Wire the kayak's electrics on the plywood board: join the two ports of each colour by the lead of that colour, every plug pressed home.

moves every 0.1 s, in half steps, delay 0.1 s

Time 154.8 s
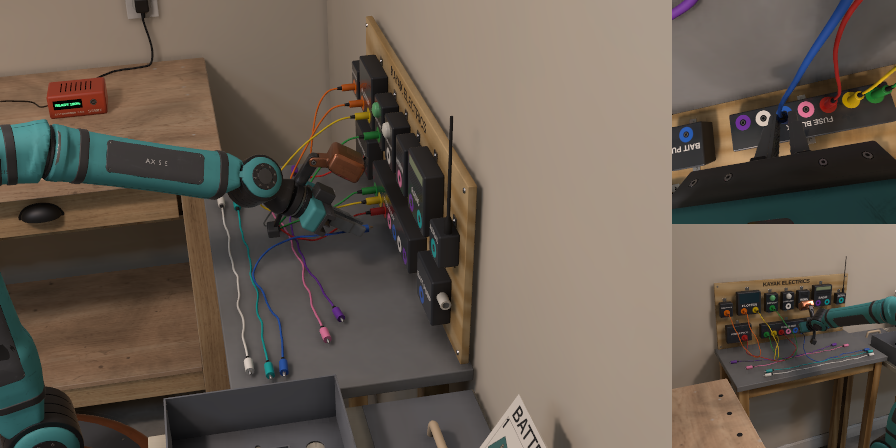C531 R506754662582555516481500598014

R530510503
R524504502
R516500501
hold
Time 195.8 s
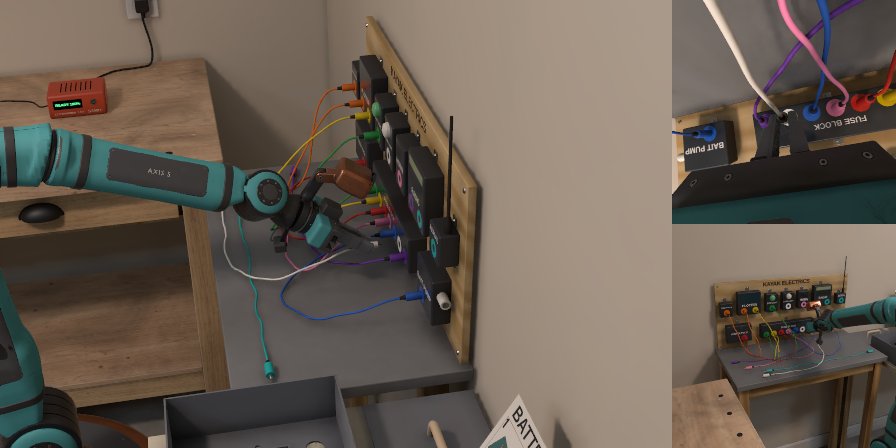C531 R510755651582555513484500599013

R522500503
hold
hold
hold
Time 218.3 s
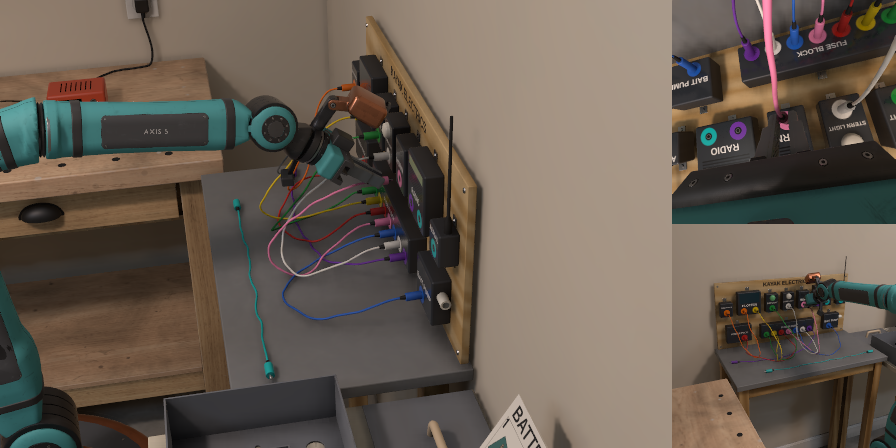C531 R514721652580558515482500598014

R514498502
R518496503
R520496503500502498500
R522498503
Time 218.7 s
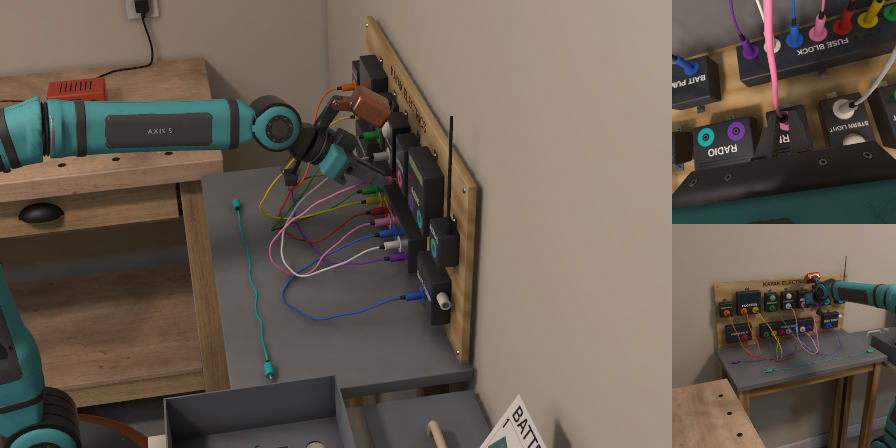C531 R516721652580558515482500598014

R520500503
R520500503501500496500
R520502503
R522502503
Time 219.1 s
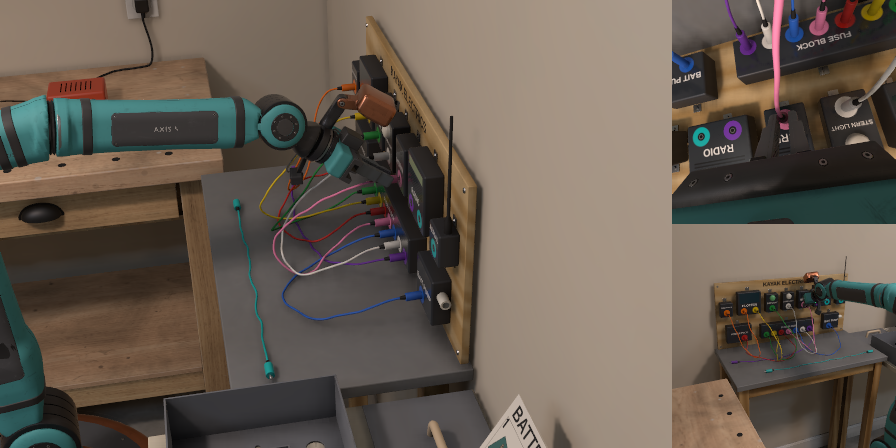C531 R518721652581558514483500599014

hold
R514500502
R504500501500500500500
R496498499500500502500
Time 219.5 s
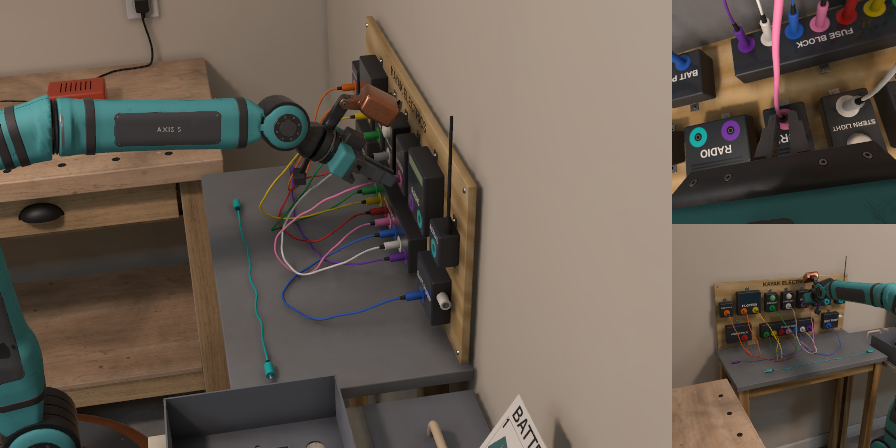C531 R519721653581557514483500599014

hold
hold
R496498499
hold
hold
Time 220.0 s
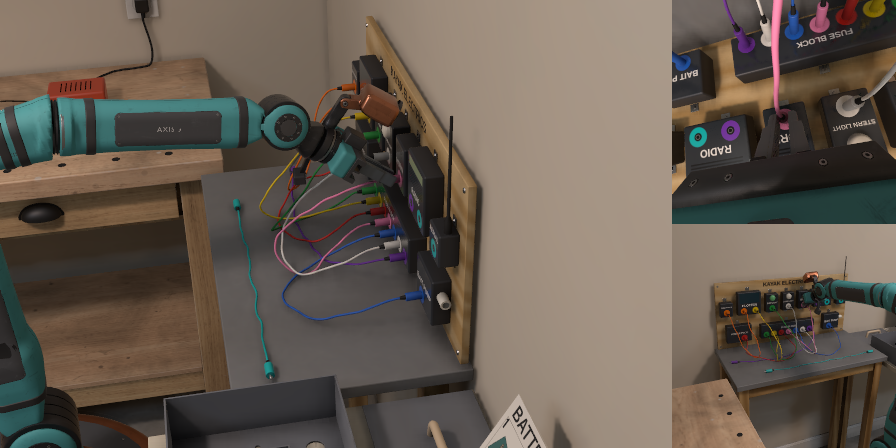C531 R519721653581557514483500598014

R496498499500500500510
R496498499500500500508
hold
hold
R492492497
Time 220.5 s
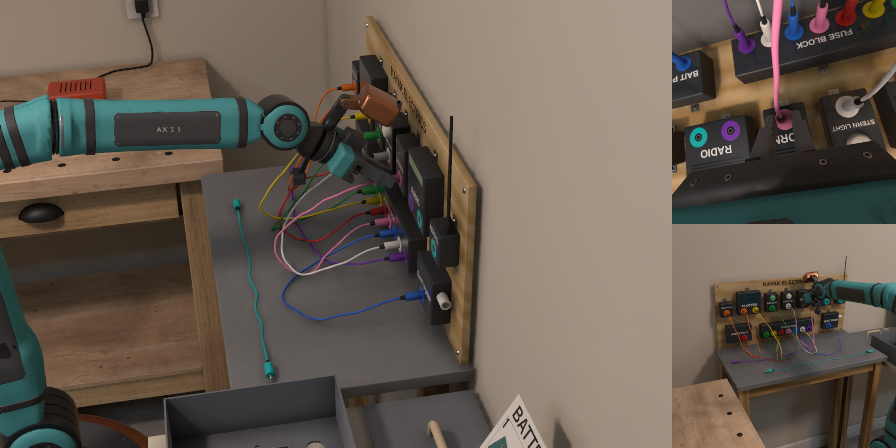C531 R519721653581557514483500598022

R485486495
R468474499
R450464510500498500500
R434460530500494500519
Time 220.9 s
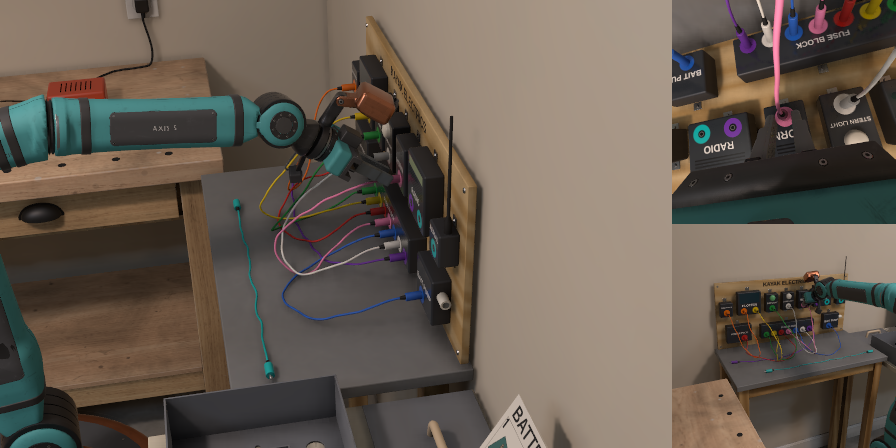C531 R517719652581557514483500598022

R424460559500488500500
R421470591500482500500
R422480621500478500500
R422492647500474500500
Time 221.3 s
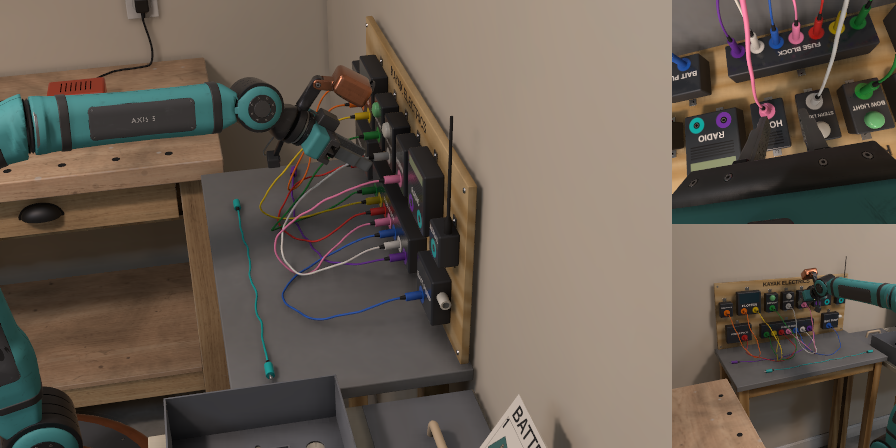C531 R506714661580557519477500597041

R420502670500470500500
R417518687500466500500
R412536699500464500500
R410556706500462500500
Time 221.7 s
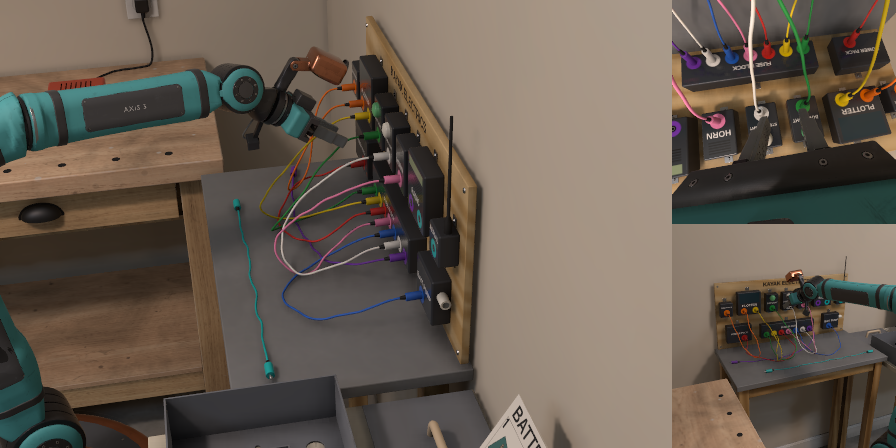C531 R495714685576557530463501593041

R408576708502462500500
R409592704502464500500
R410606696502464500500
R416616685502466500500
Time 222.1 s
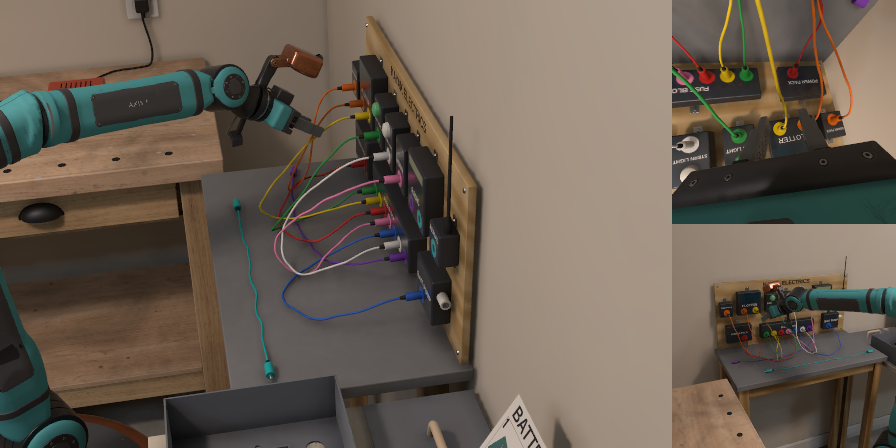C531 R482725715570557543447501585041

R424618670502468500500
R438622648502472502500
R452620624502478502500
R467614594502484502500
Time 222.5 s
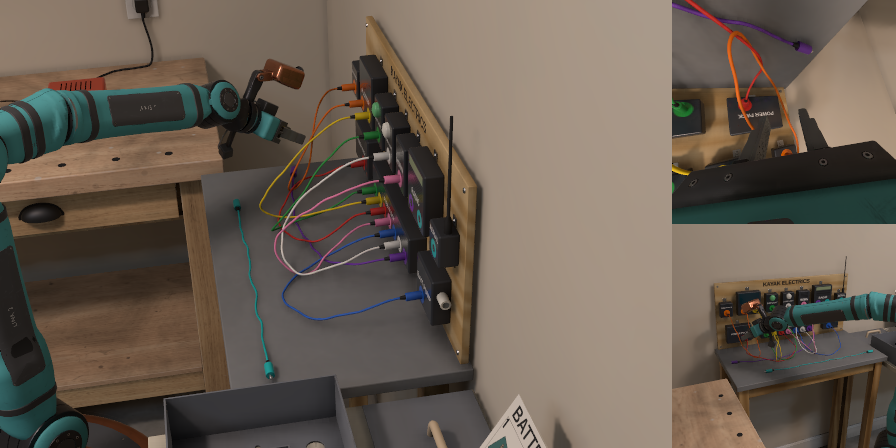C531 R472743740563557553435501576041

R480602564
R490584539500494500500
R497566520500496500500
R498548510
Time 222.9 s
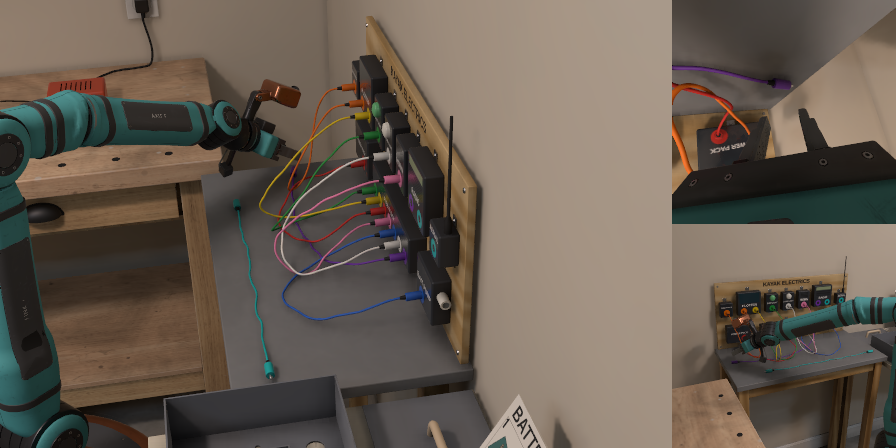C531 R469758750560557556431500573041

R499532504
R498520500
hold
hold
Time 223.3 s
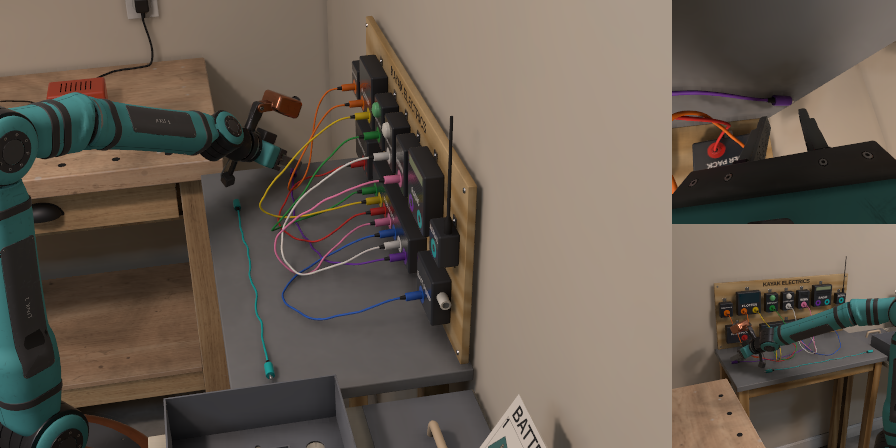C531 R469763751559557557431500572041

hold
hold
R502504502
R507510505
R511520510
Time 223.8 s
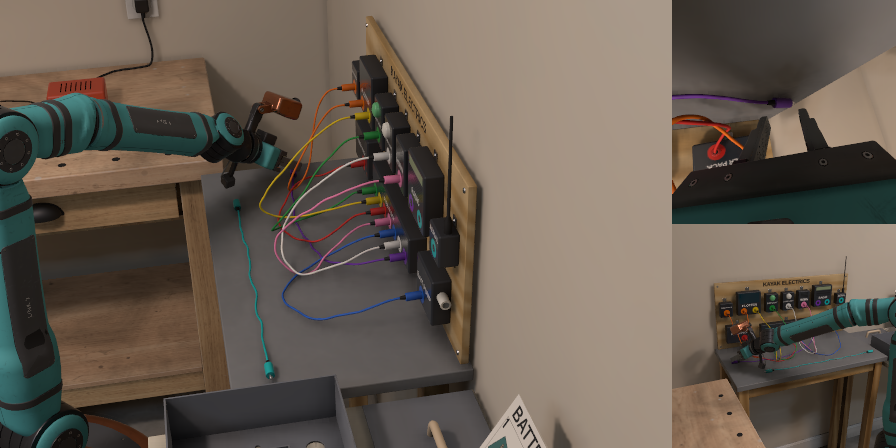C531 R469764751559558557431500572041

R513528510
R507528507
R504524503
R500514500
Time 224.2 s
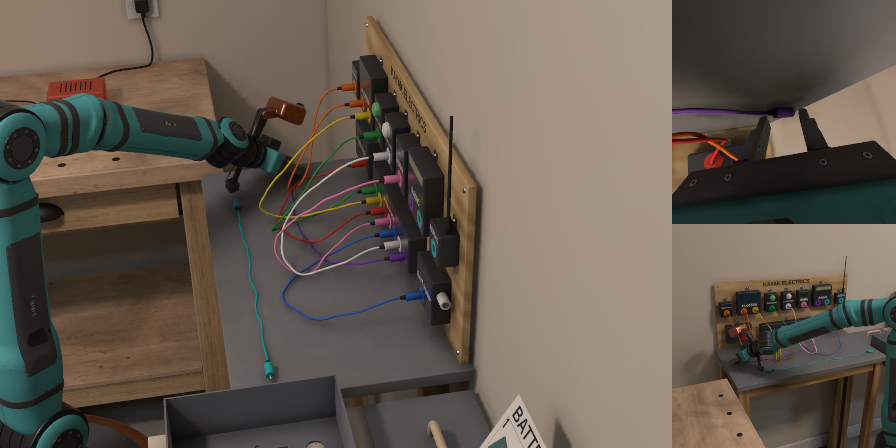C531 R471768753559558557431500572041

hold
R498502500
R498500500500500500460
hold
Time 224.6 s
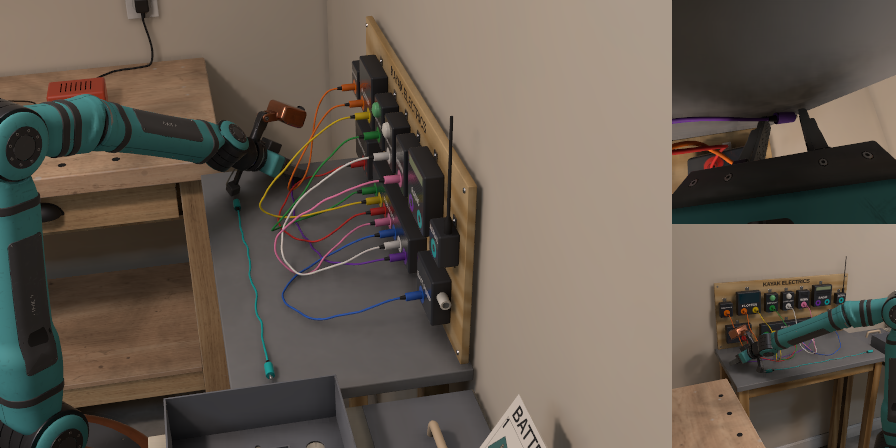C531 R471770753559557557431500572041

hold
hold
hold
hold
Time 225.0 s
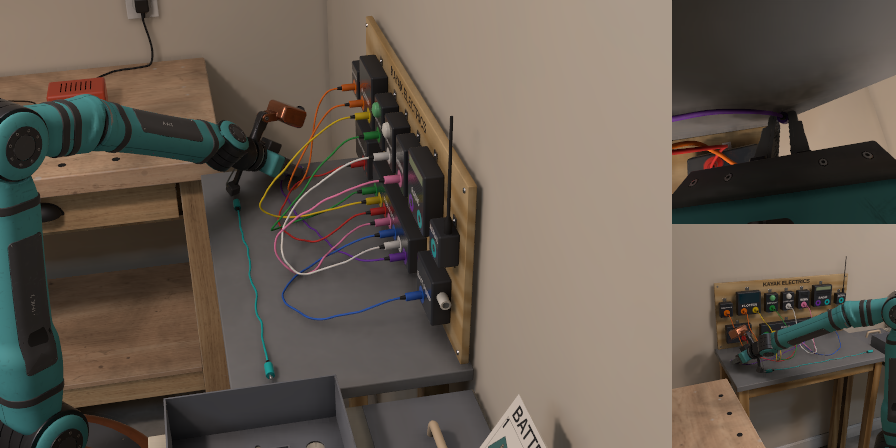C531 R471770753559557557431500572014

hold
hold
R498490498
R495478493
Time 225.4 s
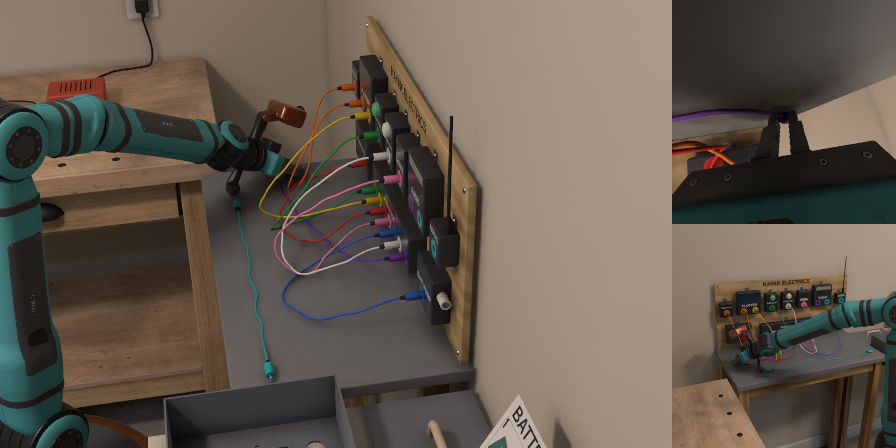C531 R471770753559557557431500572014

R485458481
R471438465498500502500
R452430444495500505500
R435432427492500509500
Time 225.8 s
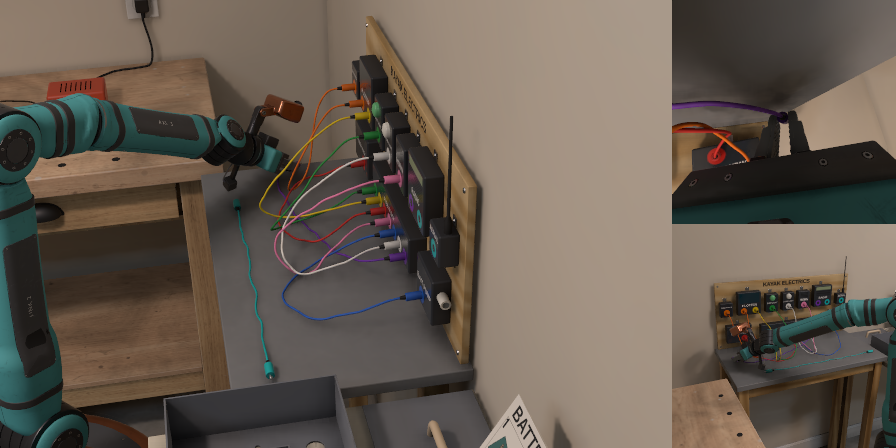C531 R469764750559558556431500572014

R418448406488500512500
R404466389488500514500
R399482372486500514500
R397492360488502514500
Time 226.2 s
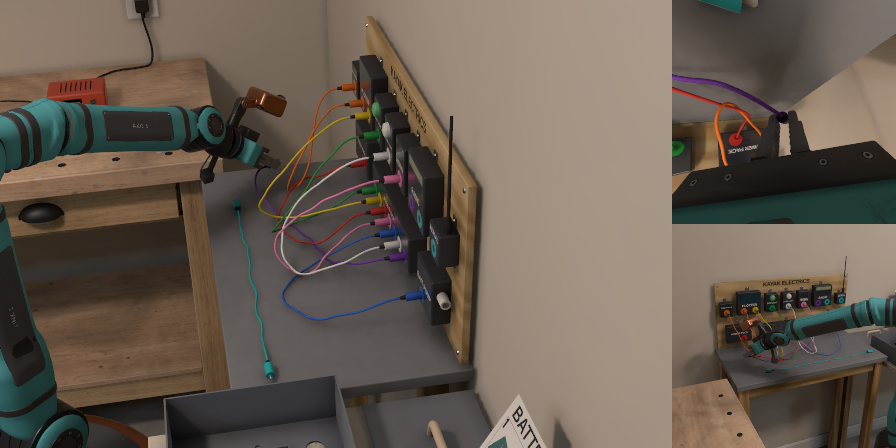C531 R458757737555564553431500572014

R403496349490508513500
R410498340492516509500
R427498334495524505500
R446498329495532503500
